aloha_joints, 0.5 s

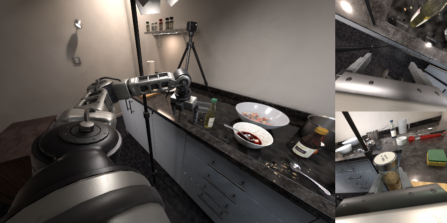R joints -52 34 54 111 -59 45 -71, 310 -484 100, 91 27 -31, 28 -96 0, 38. L joints 68 79 -61 110 -103 88 49, 432 408 153, 25 8 -96, 34 -94 1, 105. Torso joints 479. Base. Head 55 32. Camera 91 73 474, 49 69 -53, 82 -57 0
[1.184, 1.387, -1.064, 1.913, -1.792, 1.530, 0.849, 0.95, -0.915, 0.587, 0.940, 1.934, -1.029, 0.786, -1.236, 0.35, 0.479, 0.000, 0.000, 0.000, 0.960, 0.559]

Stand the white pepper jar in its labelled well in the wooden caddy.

[1.131, 1.523, -1.074, 1.949, -1.833, 1.465, 1.010, 0.99, -0.912, 0.572, 0.989, 1.847, -1.071, 0.663, -1.166, 0.30, 0.479, 0.000, 0.000, 0.000, 0.960, 0.559]
